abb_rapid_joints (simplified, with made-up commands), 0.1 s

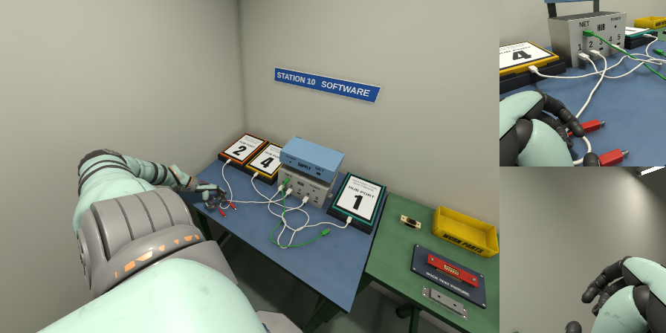R joints 14 49 -35 131 -6 -79 140, 473 -217 258, 77 34 -54, 61 -63 48, 14, tips 14 21 91, 14 58 91, 5 36 63. L joints -23 75 -24 66 -23 61 91, 213 540 31, 4 -66 -75, -100 -6 0, 11, tips 14 -23 91, 15 -56 91, 5 -37 63. Torso joints 336. Base. Head 55 42. Camera 60 71 672, 40 62 -68, 82 -57 -3
T_ROB_R: MoveAbsJ [14.0,49.3,-35.4,131.4,-6.0,-78.6,139.7], v10, fine, tool0;
T_ROB_R: g_MoveTo 13.7;
T_ROB_R: Set_thumb [14.3,20.8,90.6];
T_ROB_R: Set_index [14.3,57.7,91.2];
T_ROB_R: Set_middle [5.3,36.5,62.5];
T_ROB_L: MoveAbsJ [-22.7,74.8,-24.3,66.4,-23.0,60.9,90.6], v10, fine, tool0;
T_ROB_L: g_MoveTo 11.1;
T_ROB_L: Set_thumb [14.4,-22.8,90.5];
T_ROB_L: Set_index [14.8,-56.4,91.4];
T_ROB_L: Set_middle [5.5,-36.6,62.6];
Set_torso [336.2];
Set_base [0.0,0.0,0.0];
Set_head [55.4,41.5];

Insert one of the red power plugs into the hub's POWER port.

T_ROB_R: g_MoveTo 13.5;
T_ROB_R: Set_thumb [14.3,21.0,90.5];
T_ROB_R: Set_middle [5.5,36.6,62.0];
T_ROB_L: MoveAbsJ [-23.0,73.5,-24.6,68.8,-22.3,57.0,91.4], v150, fine, tool0;
T_ROB_L: g_MoveTo 11.4;
T_ROB_L: Set_thumb [14.4,-22.8,90.6];
T_ROB_L: Set_index [14.8,-56.5,91.5];
T_ROB_L: Set_middle [5.5,-36.7,62.7];
Set_head [55.3,41.6];
